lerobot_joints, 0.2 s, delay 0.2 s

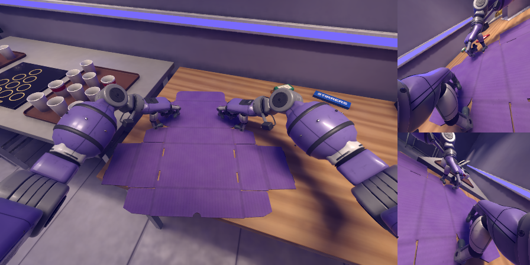R joints 75 32 -45 72 80 -50 -41, 629 -112 4, 14 19 -97, 56 79 24, 30, tips 16 16 107, 16 78 108, 6 44 74, -10 40 66. L joints 71 24 -30 67 74 -60 -50, 635 114 4, 13 -21 -97, -52 82 -24, 29, tips 16 -17 107, 16 -78 108, 6 -44 74, -10 -40 66. Torso joints 378. Base. Head 0 49. Camera 180 1 474, 65 0 -76, 0 -100 0
{"right_j1.pos": 74.6, "right_j2.pos": 31.8, "right_j3.pos": -44.9, "right_j4.pos": 72.3, "right_j5.pos": 80.2, "right_j6.pos": -49.5, "right_j7.pos": -41.3, "right_grip.pos": 31, "right_thumb_x.pos": 16.5, "right_thumb_y.pos": 16.1, "right_thumb_z.pos": 106.8, "right_index_x.pos": 16.0, "right_index_y.pos": 77.9, "right_index_z.pos": 107.8, "right_middle_x.pos": 6.0, "right_middle_y.pos": 43.9, "right_middle_z.pos": 74.4, "right_ring_x.pos": -9.8, "right_ring_y.pos": 40.3, "right_ring_z.pos": 65.7, "left_j1.pos": 71.3, "left_j2.pos": 24.0, "left_j3.pos": -30.0, "left_j4.pos": 67.1, "left_j5.pos": 73.9, "left_j6.pos": -60.2, "left_j7.pos": -50.4, "left_grip.pos": 30, "left_thumb_x.pos": 15.7, "left_thumb_y.pos": -16.6, "left_thumb_z.pos": 106.7, "left_index_x.pos": 16.1, "left_index_y.pos": -77.5, "left_index_z.pos": 107.9, "left_middle_x.pos": 6.1, "left_middle_y.pos": -43.6, "left_middle_z.pos": 74.3, "left_ring_x.pos": -10.0, "left_ring_y.pos": -40.2, "left_ring_z.pos": 66.2, "t1.pos": 378.1, "forward.pos": 0.0, "left.pos": 0.0, "turn_left.pos": 0.0, "pan.pos": 0.1, "tilt.pos": 49.3}

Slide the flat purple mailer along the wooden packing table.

{"right_j1.pos": 75.4, "right_j2.pos": 32.8, "right_j3.pos": -43.0, "right_j4.pos": 69.1, "right_j5.pos": 83.6, "right_j6.pos": -51.5, "right_j7.pos": -46.2, "right_grip.pos": 31, "right_thumb_x.pos": 16.2, "right_thumb_y.pos": 15.8, "right_thumb_z.pos": 106.6, "right_index_x.pos": 16.0, "right_index_y.pos": 78.0, "right_index_z.pos": 107.8, "right_middle_x.pos": 6.1, "right_middle_y.pos": 43.9, "right_middle_z.pos": 74.3, "right_ring_x.pos": -9.8, "right_ring_y.pos": 40.5, "right_ring_z.pos": 66.3, "left_j1.pos": 73.3, "left_j2.pos": 25.0, "left_j3.pos": -28.5, "left_j4.pos": 63.0, "left_j5.pos": 76.5, "left_j6.pos": -62.1, "left_j7.pos": -54.5, "left_grip.pos": 31, "left_thumb_x.pos": 15.6, "left_thumb_y.pos": -16.0, "left_thumb_z.pos": 106.6, "left_index_x.pos": 16.1, "left_index_y.pos": -77.7, "left_index_z.pos": 108.0, "left_middle_x.pos": 6.1, "left_middle_y.pos": -43.5, "left_middle_z.pos": 74.5, "left_ring_x.pos": -10.0, "left_ring_y.pos": -40.2, "left_ring_z.pos": 65.5, "t1.pos": 378.0, "forward.pos": 0.0, "left.pos": 0.0, "turn_left.pos": 0.0, "pan.pos": 0.2, "tilt.pos": 49.3}
